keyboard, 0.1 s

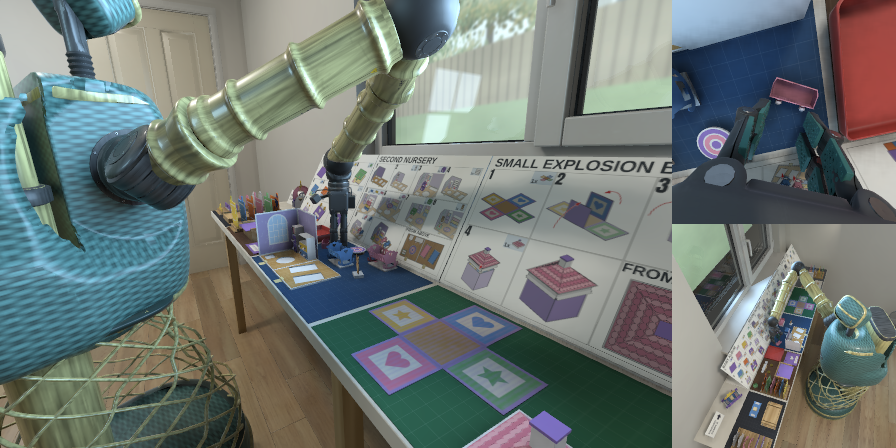R -4 278 927, -4 100 1, 3 0 100, 46. Camera 304, -1 24 97, 100 5 0

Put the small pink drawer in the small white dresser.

> a1 f1
